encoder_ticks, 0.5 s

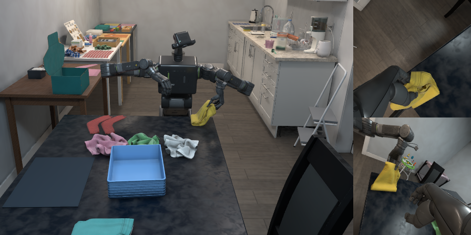R joints 116 54 -79 119 95 -56 16, 478 -83 953, 10 18 -98, 56 80 21, 31, tips 15 24 124, 21 70 125, 4 70 125, -13 71 122, -28 72 109. L joints 87 50 -51 104 92 -109 142, 505 200 871, 0 -74 -67, 0 -67 74, 7, tips 15 -35 124, 20 -57 126, 4 -58 127, -13 -51 122, -28 -50 110. Torso joints 133. Base. Camera 2601 -64 1632, -93 2 -37, 2 100 2
3370,2658,1150,3406,3134,1406,2229,31,15,24,124,21,70,125,4,70,125,-13,71,122,-28,72,109,3040,2619,1467,3233,3099,810,3662,7,15,-35,124,20,-57,126,4,-58,127,-13,-51,122,-28,-50,110,133,0,0,2048

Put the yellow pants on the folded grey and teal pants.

3372,2691,1157,3409,3153,1396,2209,31,15,24,124,21,70,125,4,70,125,-12,71,122,-28,72,109,3146,2568,1387,3222,3107,766,3715,0,19,-67,110,20,-38,118,5,-46,121,-12,-49,122,-28,-50,110,132,0,0,2048
